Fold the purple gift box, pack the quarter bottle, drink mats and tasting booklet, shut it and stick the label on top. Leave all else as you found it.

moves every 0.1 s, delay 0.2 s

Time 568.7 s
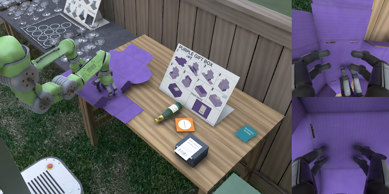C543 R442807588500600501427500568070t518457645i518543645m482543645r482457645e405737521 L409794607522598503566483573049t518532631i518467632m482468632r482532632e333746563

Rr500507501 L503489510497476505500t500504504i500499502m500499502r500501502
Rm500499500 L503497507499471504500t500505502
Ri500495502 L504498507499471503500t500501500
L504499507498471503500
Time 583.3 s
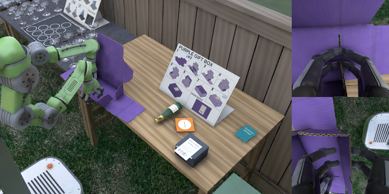C543 R428797565507598519428518433031t518480631i518527631m482527631r482485631e387751489 L410807613480597490431493572000t519508646i518498643m482495639r482508639e360730580

Ri500502500m500502500
hold
Rt500501499
hold
hold
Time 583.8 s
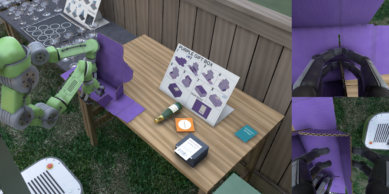C543 R428797565507598519428518433046t518469631i518530630m482531631r482469631e387751489 L410807613480597490431493572000t519508646i518498643m482495639r482508639e360730580

R501480503500499501500t500497503i500505505m500504505r500495505
R501461504500500502500t500493509i500509512m500506510r500490512
R504466507499508503500t501488514i500508513m500508513r500492513
R508482511498518503500i500507510m500508510r500493510
R511491515497525504500i500504505
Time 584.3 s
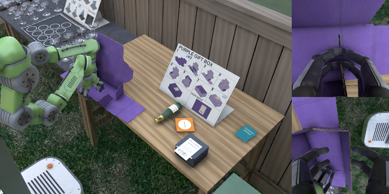C543 R428786566506598519427517434057t518464637i518537638m482536638r482462639e387748490 L410807613480597490431493572000t519508646i518498643m482495639r482508639e360730580

R512495515497527504500t500496502i500502502
R511497515498527503500t500500499r500499500
R511498515498528503500t500502499
R511497515498528504500t500501500
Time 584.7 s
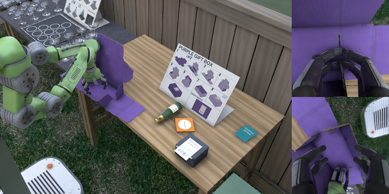C543 R431782571507599513407511464071t519456646i518543646m482543645r482457646e391742498 L410807613480597490431493572000t519508646i518498643m482495639r482508639e360730580

R512497514498527504500
R512498514498527503500t500499500
R512498515498527503500
R511497515498528503500
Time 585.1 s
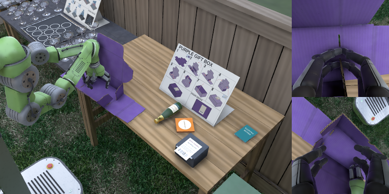C543 R435781576506600507400505504070t519457646i518543646m482543645r482457645e396737506 L410808613480597490431493572000t519508646i518498643m482495639r482508639e360730580

R512497514498528503500
R512498514498527503500
R511500514498526503500
R510512512499520503500
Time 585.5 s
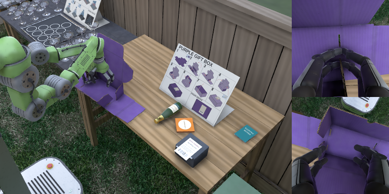C543 R440779582503600502410502544070t519457645i518543646m482543645r482457645e401730514 L410808613480597490431493572000t519508646i518498643m482495639r482508639e360730580

R509527509500513502500
R508541507500506501500
R507549505500502500500
R505547504
